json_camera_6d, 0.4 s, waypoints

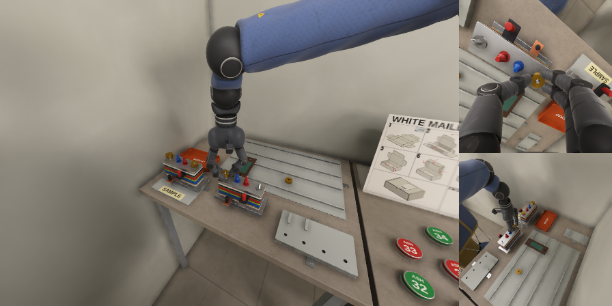R -10 64 551, 0 83 56, -100 3 -5, 15, tips 0 -18 175, 15 18 178, -15 21 178. Base. Head 7 34. Camera 472, 0 -83 -56
{"arm": {"position": [-0.010, 0.064, 0.551], "rotation": [0.061, 0.564, -0.824, -0.998, 0.033, -0.052], "gripper": 0.015, "thumb": [0.000, -0.018, 0.175], "index": [0.015, 0.018, 0.178], "middle": [-0.015, 0.021, 0.178]}, "base": [0.000, 0.000, 0.000], "head": [0.117, 0.594]}

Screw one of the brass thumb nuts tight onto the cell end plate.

{"arm": {"position": [-0.011, 0.063, 0.551], "rotation": [0.055, 0.561, -0.826, -0.998, 0.032, -0.045], "gripper": 0.019, "thumb": [0.000, -0.021, 0.176], "index": [0.015, 0.021, 0.178], "middle": [-0.015, 0.023, 0.178]}, "base": [0.000, 0.000, 0.000], "head": [0.117, 0.594]}
